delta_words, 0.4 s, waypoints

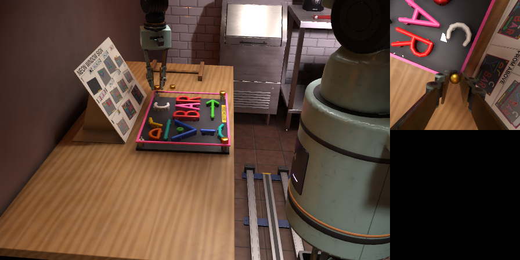R -152 613 1525, 0 100 0, -98 0 -21, 26. Base. Camera 694, 1 48 88, 100 -2 0

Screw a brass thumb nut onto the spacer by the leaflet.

R left 1 down 4 away 1 cw 1 close 11 B500500500
